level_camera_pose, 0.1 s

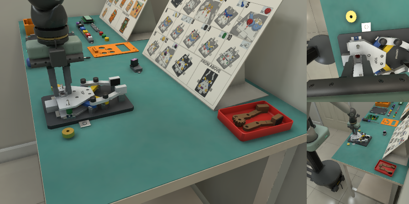R -210 313 560, 0 100 0, 90 0 43, 18. Camera 363, 1 52 85, 100 -3 0
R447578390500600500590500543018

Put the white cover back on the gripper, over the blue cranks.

R447578390500600500591500543028
